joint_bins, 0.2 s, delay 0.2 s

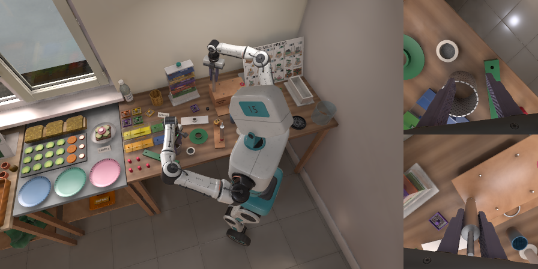R joints -39 136 24 66 -48 84 83, 509 -468 227, 0 0 -100, -99 -10 0, 26. L joints 106 16 -104 80 107 -84 66, 504 58 128, 0 0 -100, -10 100 0, 57. Torso joints 388. Base. Camera -25 606 1391, 29 -46 -84, -89 -46 -5

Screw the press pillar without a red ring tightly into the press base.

130 131 124 129 131 126 207 37 128 128 128 128 128 128 128 113 128 128 128 128
